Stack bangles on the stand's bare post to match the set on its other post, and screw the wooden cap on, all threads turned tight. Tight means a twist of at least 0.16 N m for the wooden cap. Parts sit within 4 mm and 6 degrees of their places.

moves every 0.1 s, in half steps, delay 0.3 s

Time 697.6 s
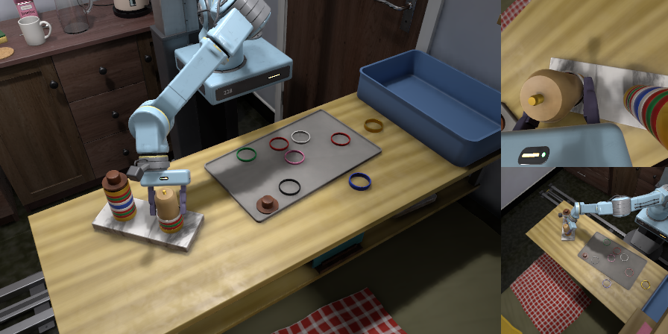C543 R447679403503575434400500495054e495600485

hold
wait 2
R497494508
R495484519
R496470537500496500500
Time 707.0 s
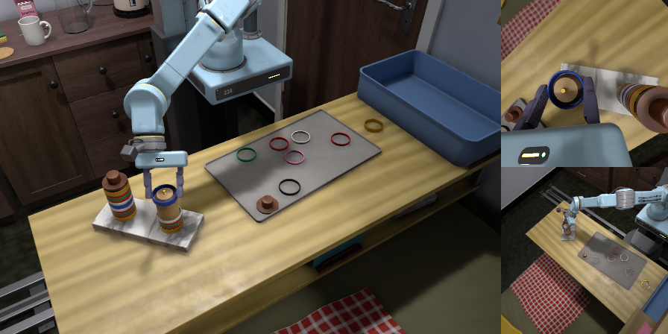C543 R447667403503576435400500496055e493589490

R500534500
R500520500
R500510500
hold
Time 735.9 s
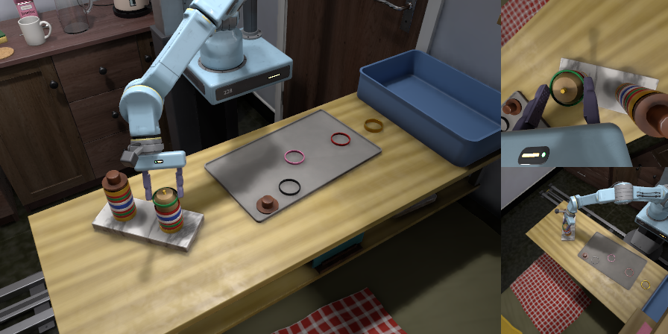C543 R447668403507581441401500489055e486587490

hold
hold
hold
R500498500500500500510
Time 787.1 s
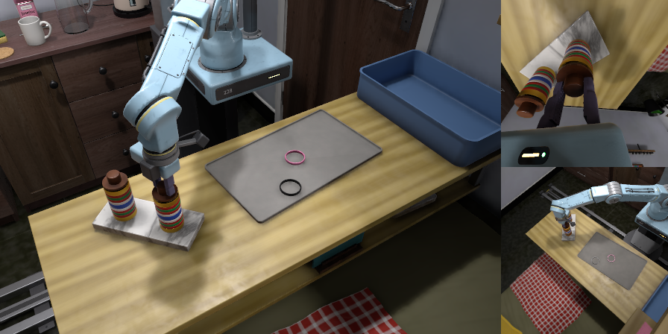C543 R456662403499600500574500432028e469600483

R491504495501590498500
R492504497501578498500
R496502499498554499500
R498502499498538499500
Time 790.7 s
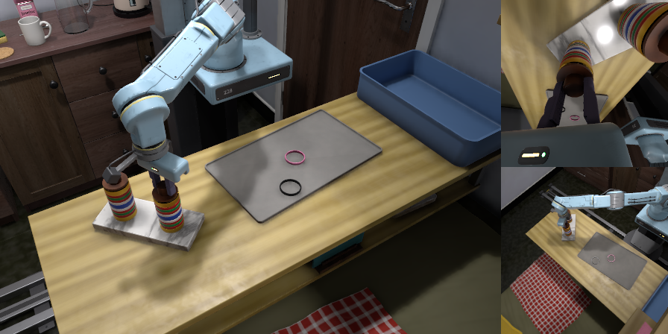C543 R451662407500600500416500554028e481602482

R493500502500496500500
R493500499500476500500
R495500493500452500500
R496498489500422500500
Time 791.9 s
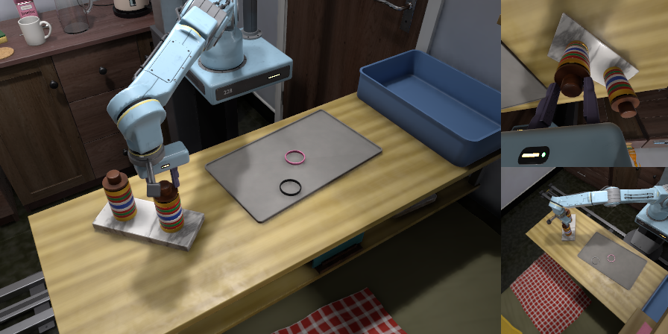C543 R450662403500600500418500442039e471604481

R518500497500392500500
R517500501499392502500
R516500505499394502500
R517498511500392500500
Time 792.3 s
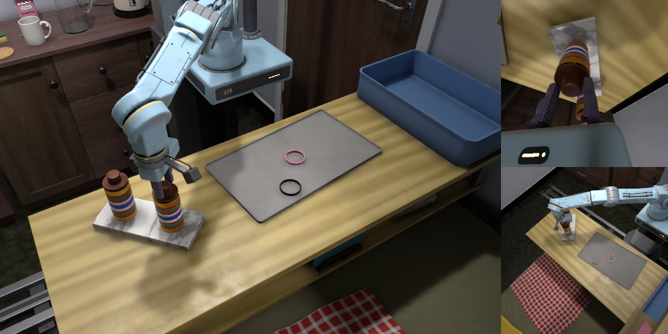C543 R453662401500600500484500401039e468606481

R514500511500390500500
R512500514500386500500
R508500516500388500500
R503500518499388502500
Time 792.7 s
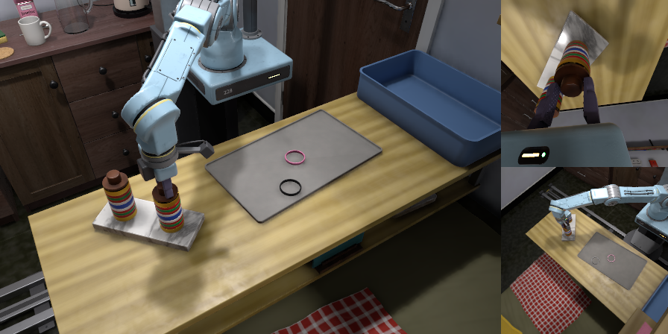C543 R457662402500600500560500420039e469602482

R501500518499388502500
R498498519500388500500
R493500518500388500500
R489500514500390500500
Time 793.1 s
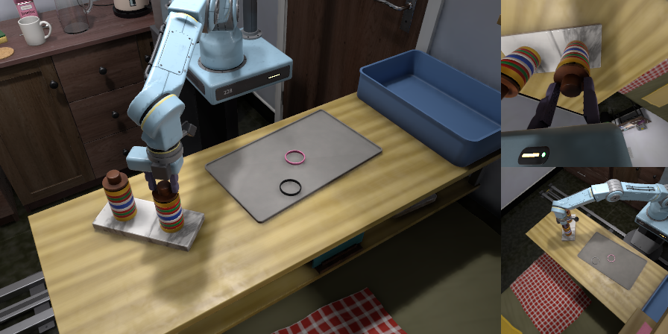C543 R459662406500600500600500504039e467593486

R487502513500388500500
R485502509499392502500
R483500505499394502500
R483500502500396500500
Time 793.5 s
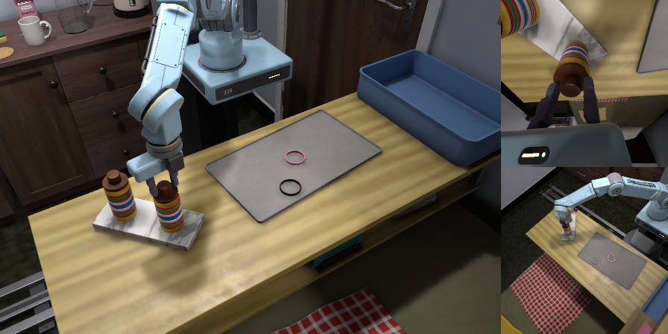C543 R457662409500600500571500570039e463590488

R483502499500398500500
R484502498500402500500
R489500494500420500500
R492500491500438500496
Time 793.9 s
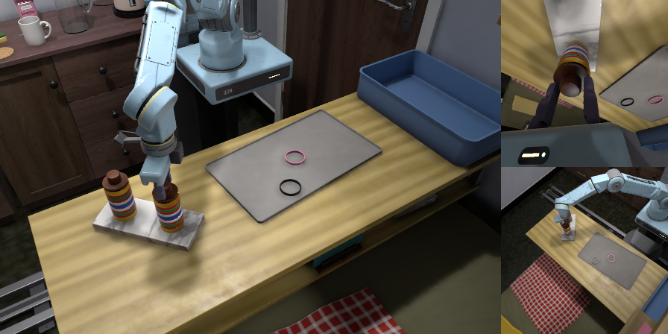C543 R454662410500600500489500599039e455590489

R498500493500464500500
R502502494500488500485
hold
hold
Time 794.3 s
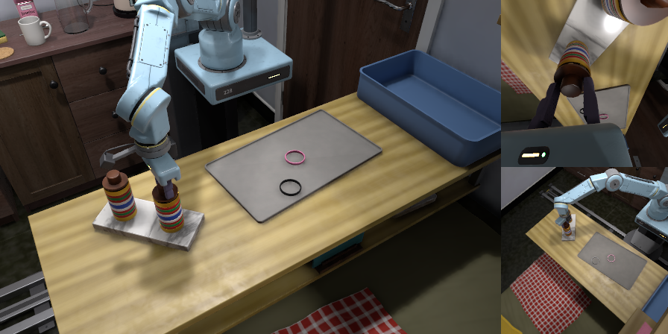C543 R452662409500600500442500581035e453592489

hold
hold
hold
R503500502500524500500
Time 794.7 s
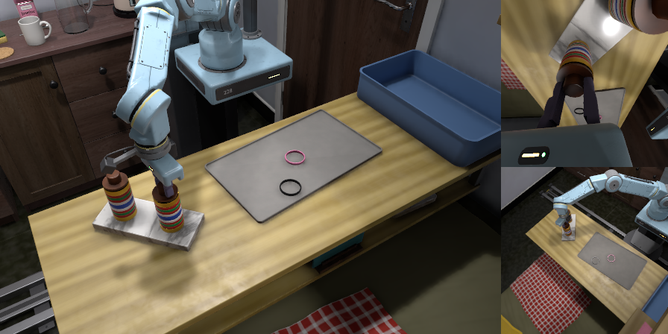C543 R452662408500600500437500578028e453593488

R505500504500550500500
R509502505500576500500
R510502503501592498500
R512502502501600498500
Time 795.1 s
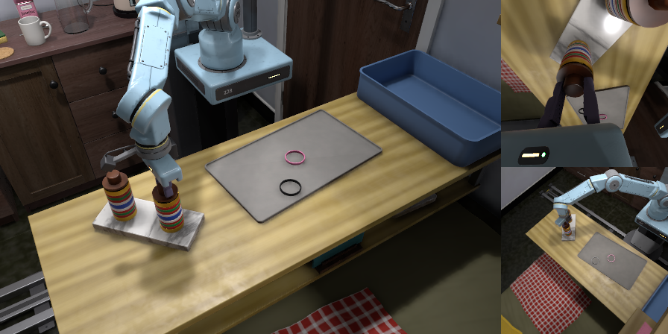C543 R452662408500600500447500585028e453593488

R513502500500602500500
R512502497500604500500
R512502494500604500500
R511502493501606498500
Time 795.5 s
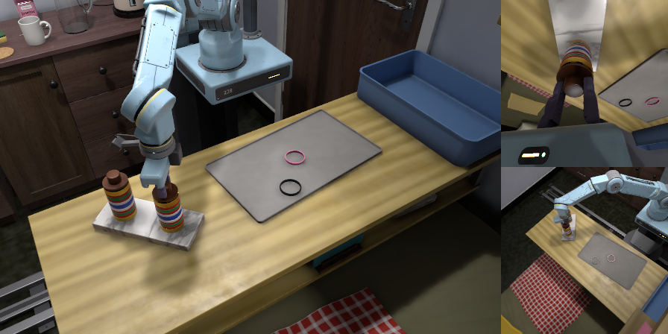C543 R455662409500600500514500599028e457591488

R509502492501606498500
R507502491501596498500
R505502494501568498500
R502502497501544498500
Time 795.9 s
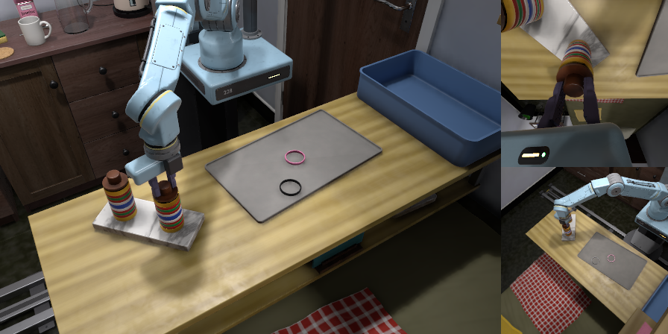C543 R457662407500600499580500560028e463591487

R502502497501538498500
R502502497501536498500
R502502497501536498500
R501502496501548498500
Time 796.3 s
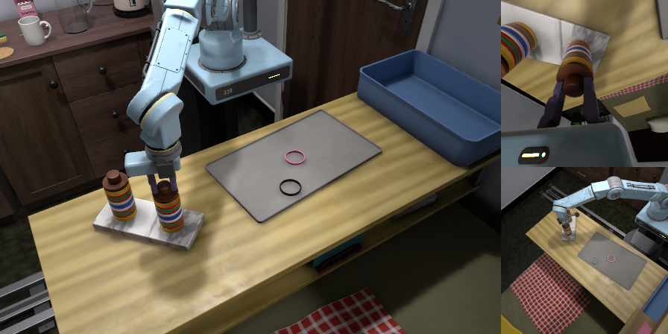C543 R457662406500600499599501516028e466594486

R499502492501578498500
R497502490501590498500
R498502493501572498500
R498502496500548497500
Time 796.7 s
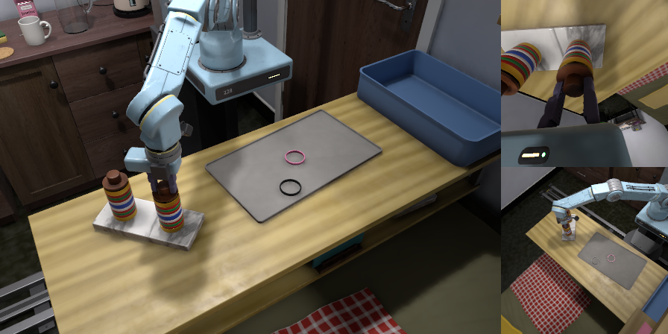C543 R457662405499600500598501481028e468596485

R500502497500538497500
R500500500500498500500
hold
hold
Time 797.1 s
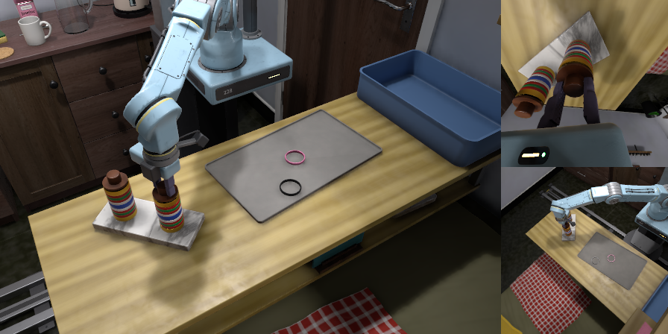C543 R457662403500600500578500437028e469599483

hold
hold
R498502499500524500500
R495504496501544498500
R497504498501532498500
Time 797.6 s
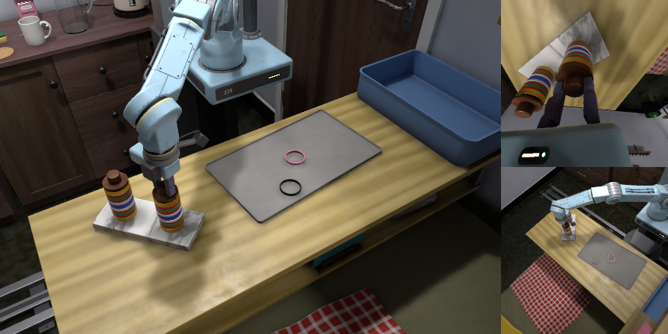C543 R457662403499600500580501440028e469599483

R498504499498514499500
hold
hold
R500506500500508500500
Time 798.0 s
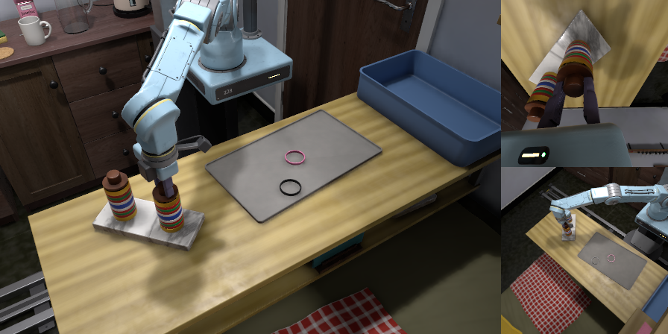C543 R456662403500600500566500425028e469601482

R498506499500514500500
hold
hold
R498508499501508498500
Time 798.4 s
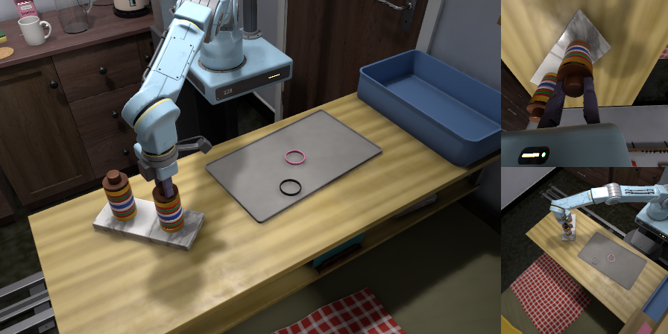C543 R456662403500600500563500423028e470601483

R498510499501514498500
R498510499500512500500
hold
hold
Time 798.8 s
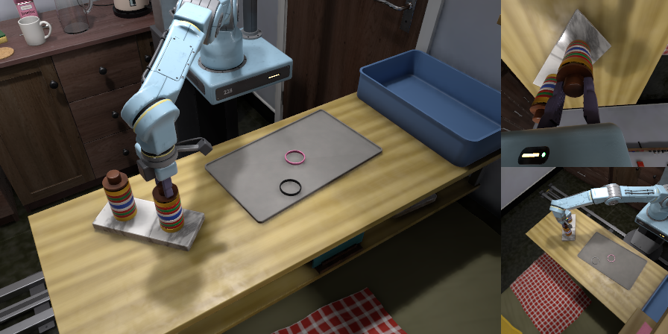C543 R456662402500600500558500418028e469602482

R500512500500508500500
R498512499501514498500
hold
hold
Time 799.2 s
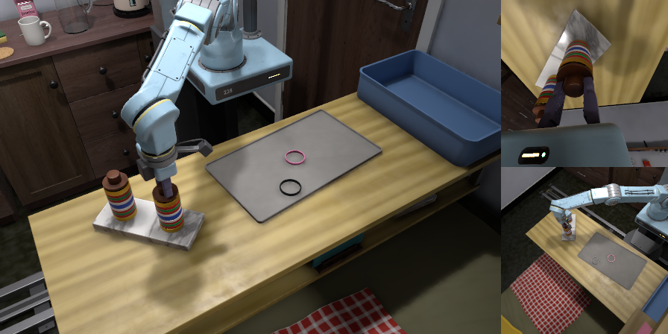C543 R456662402500600500556500417028e470602482

R500500500500500500500
hold
hold
hold
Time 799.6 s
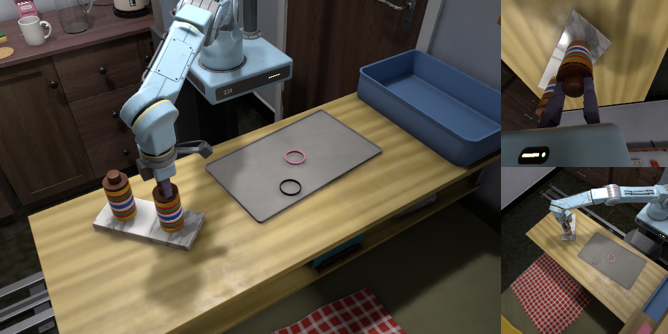C543 R456662402500600501552500414028e469602482

R500500500500500500522
hold
hold
hold
R500500500
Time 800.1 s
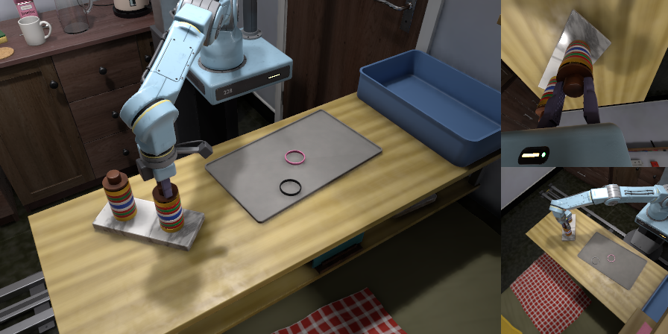C543 R456662402500600500552500414032e469602482

R501500498
R502496494500502500500
R502478494
R500456500
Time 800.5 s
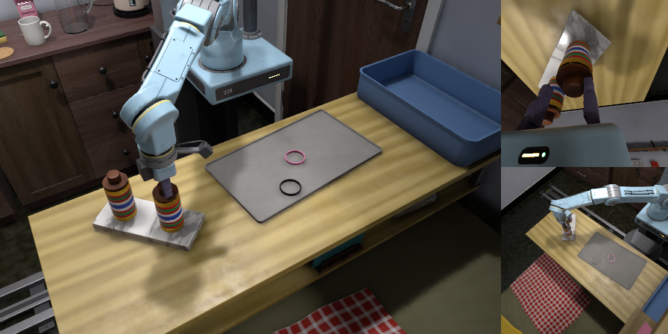C543 R456662402500600500552500414050e469602482

R495442509
R488442521
R479454539
R471464556
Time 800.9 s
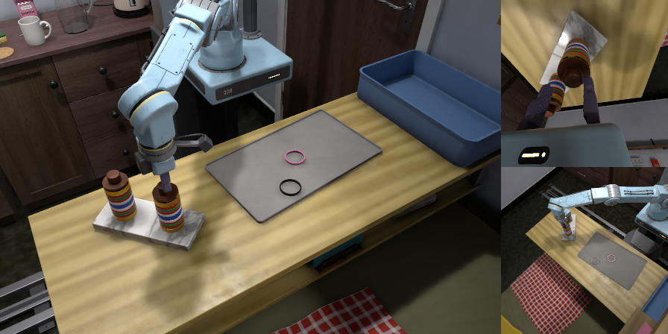C543 R456656402500600500551500414050e469603482

R466472565
R465474567
R471480556
R480488538
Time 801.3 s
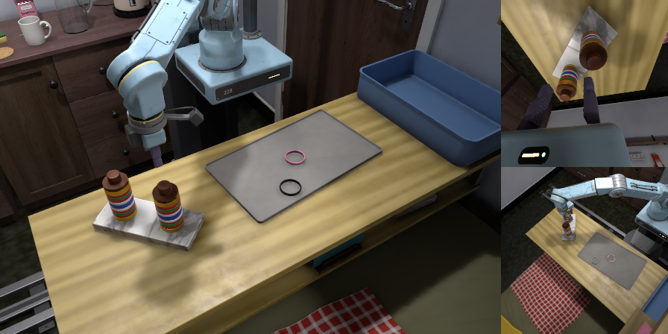C543 R451647411500600500551500414050e469588488

R488494521
R495498509500500500500
hold
R501500498
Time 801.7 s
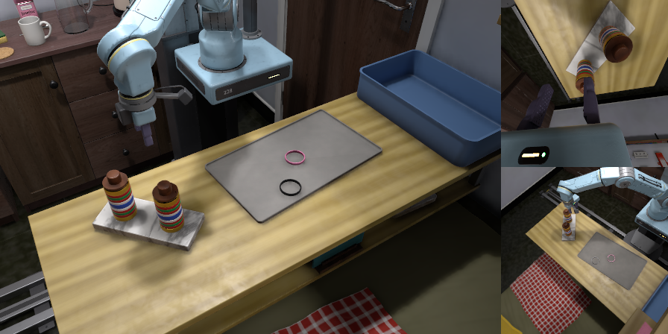C543 R445643422500600500551500414050e469574498

hold
hold
hold
hold
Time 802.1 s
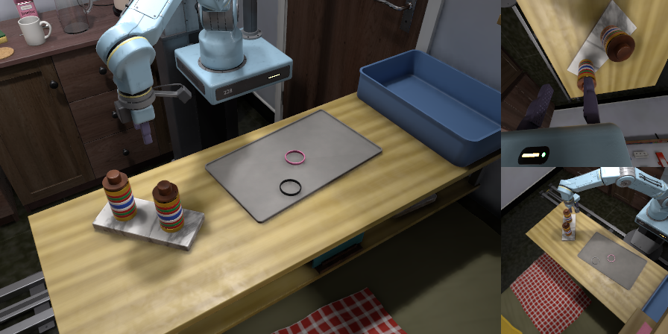C543 R445643422500600500551500414050e469573498

hold
hold
hold
hold
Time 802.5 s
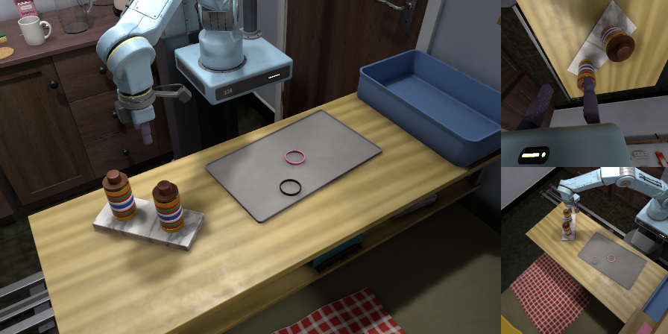C543 R445643422500600500551500414050e469573498

hold
hold
hold
hold
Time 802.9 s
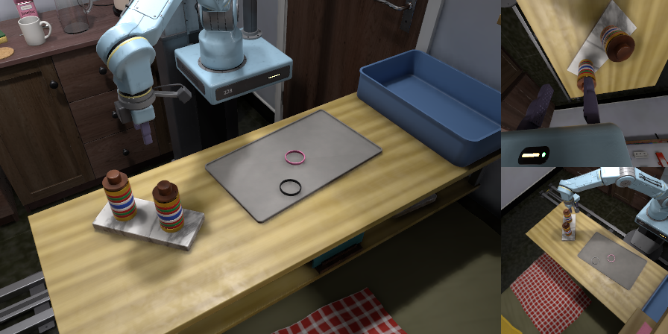C543 R445643422500600500551500414050e469573498

done
